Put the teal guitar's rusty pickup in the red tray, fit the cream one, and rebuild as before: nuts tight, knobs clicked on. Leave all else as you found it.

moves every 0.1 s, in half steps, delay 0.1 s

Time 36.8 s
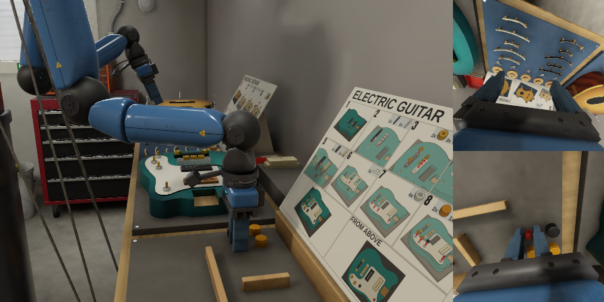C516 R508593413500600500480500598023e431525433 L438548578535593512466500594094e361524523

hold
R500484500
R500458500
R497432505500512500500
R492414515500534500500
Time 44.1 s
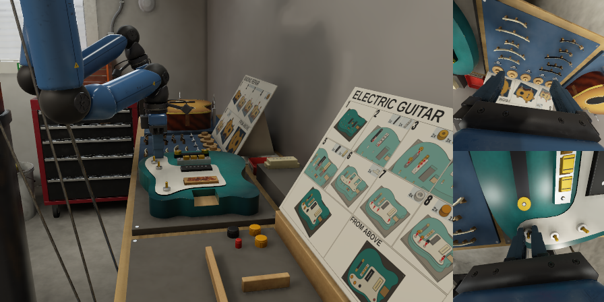C516 R450579513500600500538500408016e418526441 L438548578535593512466500594094e361523523

R500500500500432500500
R500500500500476500500
hold
hold
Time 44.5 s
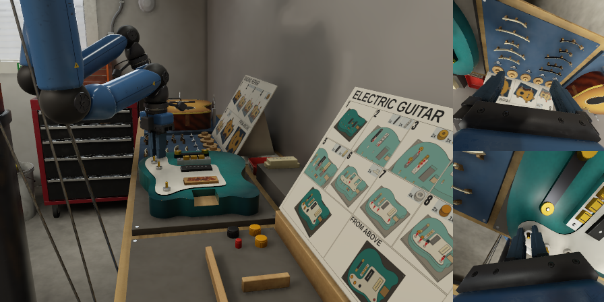C516 R450579513500600500580500440016e418526441 L438548578535593512466500594094e361524523

R500500500500502500511
hold
hold
hold
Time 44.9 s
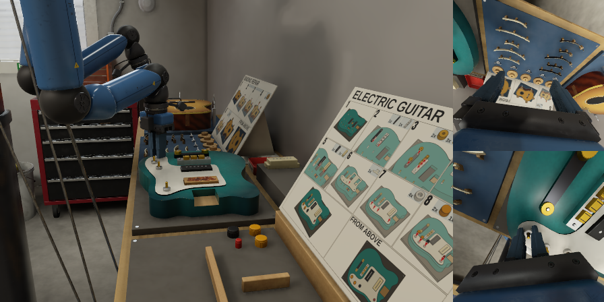C516 R450579513500600500579500439018e418526441 L438548578535593512466500594094e362524523

hold
hold
R500500500500508500500
R500500500500548500500
R500500500500594500500
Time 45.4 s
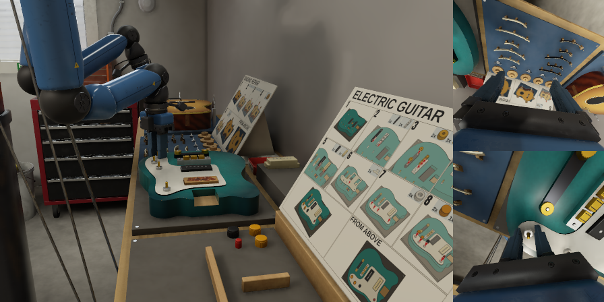C516 R450579513500600500578500437027e418526441 L438548578535593512466500594094e362524523

R500498500500614500500
R500498500500616500500
R500500500500616500500
R500500500500618500500
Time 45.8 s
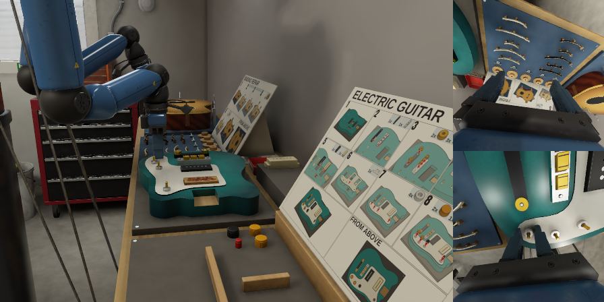C516 R450579513500600500510500401027e418526441 L438548578535593512466500594094e362524523

R499500498500618500500
R499500498500618500500
R500500500500618500500
R500500500500618500500
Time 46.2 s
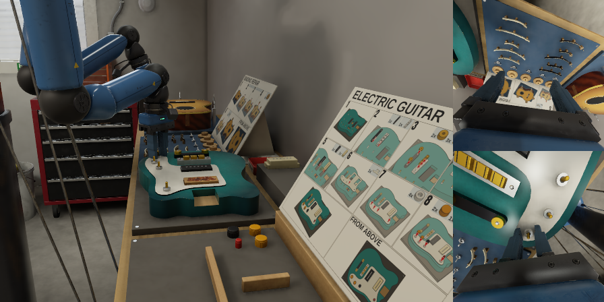C516 R450579513500600500428500430027e418526440 L438548578535593512466500594094e362524523

R500500500500618500500
R500500500500616500500
R498498501500616500500
R498498501500618500500
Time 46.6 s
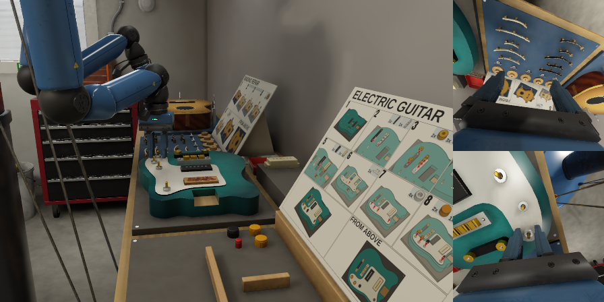C516 R450579513500600500401500512027e418526440 L438548578535593512466500594094e362524523

R500500500500618500500
R500500500500618500500
R500500500500618500500
R500500500500618500500
